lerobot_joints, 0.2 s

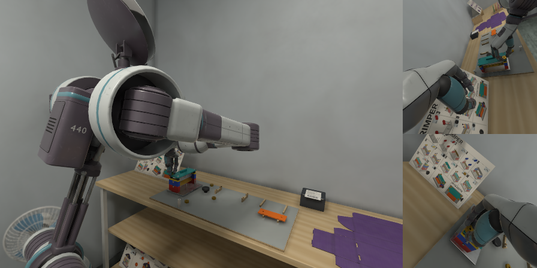R joints 97 6 -101 110 -143 79 -92, 525 278 138, 1 1 -100, 91 42 2, 13, tips 19 41 153, 34 74 154, 9 76 154. L joints 91 91 -75 98 118 -62 -50, 575 565 285, 0 0 -100, -64 77 0, 20, tips 21 -38 153, 30 -79 155, 6 -78 154. Torso joints 512. Camera -242 -659 550, 73 67 -14, 68 -73 4
{"right_j1.pos": 97.2, "right_j2.pos": 5.5, "right_j3.pos": -100.8, "right_j4.pos": 109.9, "right_j5.pos": -143.1, "right_j6.pos": 79.0, "right_j7.pos": -91.8, "right_grip.pos": 11, "right_thumb_x.pos": 18.7, "right_thumb_y.pos": 41.3, "right_thumb_z.pos": 152.8, "right_index_x.pos": 33.6, "right_index_y.pos": 73.7, "right_index_z.pos": 154.0, "right_middle_x.pos": 9.4, "right_middle_y.pos": 75.7, "right_middle_z.pos": 154.4, "left_j1.pos": 91.0, "left_j2.pos": 90.8, "left_j3.pos": -74.5, "left_j4.pos": 98.4, "left_j5.pos": 117.6, "left_j6.pos": -62.0, "left_j7.pos": -50.3, "left_grip.pos": 17, "left_thumb_x.pos": 21.4, "left_thumb_y.pos": -37.9, "left_thumb_z.pos": 152.8, "left_index_x.pos": 30.1, "left_index_y.pos": -78.9, "left_index_z.pos": 154.9, "left_middle_x.pos": 5.9, "left_middle_y.pos": -78.4, "left_middle_z.pos": 154.3, "t1.pos": 511.8}

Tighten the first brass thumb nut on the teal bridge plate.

{"right_j1.pos": 97.3, "right_j2.pos": 5.4, "right_j3.pos": -100.8, "right_j4.pos": 109.8, "right_j5.pos": -143.1, "right_j6.pos": 79.7, "right_j7.pos": -91.5, "right_grip.pos": 0, "right_thumb_x.pos": 26.2, "right_thumb_y.pos": 70.4, "right_thumb_z.pos": 141.8, "right_index_x.pos": 30.9, "right_index_y.pos": 60.7, "right_index_z.pos": 149.2, "right_middle_x.pos": 8.2, "right_middle_y.pos": 60.6, "right_middle_z.pos": 147.7, "left_j1.pos": 91.0, "left_j2.pos": 90.7, "left_j3.pos": -74.5, "left_j4.pos": 98.5, "left_j5.pos": 117.5, "left_j6.pos": -62.0, "left_j7.pos": -50.2, "left_grip.pos": 17, "left_thumb_x.pos": 21.5, "left_thumb_y.pos": -38.2, "left_thumb_z.pos": 152.8, "left_index_x.pos": 30.1, "left_index_y.pos": -78.9, "left_index_z.pos": 154.9, "left_middle_x.pos": 5.9, "left_middle_y.pos": -78.5, "left_middle_z.pos": 154.2, "t1.pos": 512.1}
